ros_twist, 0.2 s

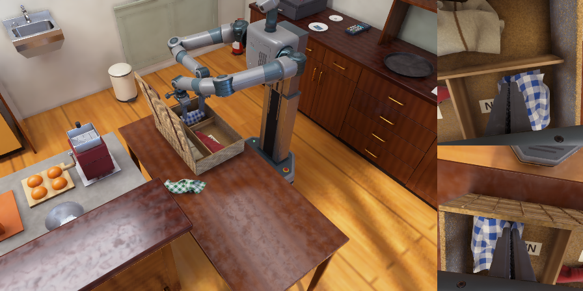R 462 -143 81, 10 -1 -100, 0 100 -1, 2. L 584 -142 81, -5 0 -100, 0 -100 0, 2. Base. Camera 1285 1270 1403, -39 -58 -71, -82 57 -1

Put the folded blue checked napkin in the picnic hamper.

right_twist: {linear: {x: 0.000, y: 0.019, z: -0.018}, angular: {x: 0.00, y: 0.00, z: 0.00}}
right_gripper: {position: 0.002}
left_twist: {linear: {x: -0.001, y: 0.020, z: -0.015}, angular: {x: 0.00, y: 0.00, z: 0.00}}
left_gripper: {position: 0.000}
cmd_vel: {linear: {x: 0.000, y: 0.000}, angular: {z: 0.00}}
